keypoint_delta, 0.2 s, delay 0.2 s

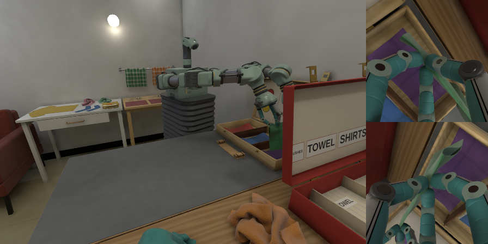R 414 279 713, 38 85 -37, -20 46 87, 6, tips 0 -6 145, 10 7 147, -11 8 148. L 566 278 770, 35 86 -37, 22 -46 -86, 5, tips 0 6 145, 10 -8 147, -10 -7 147. Base. Camera 484, -1 34 94, 100 3 0

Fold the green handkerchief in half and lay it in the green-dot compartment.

R501500500498503506501497496t500503498i500498500m501498500 L501500501499503503501499495t500496498i500501500m501502500 B500500500
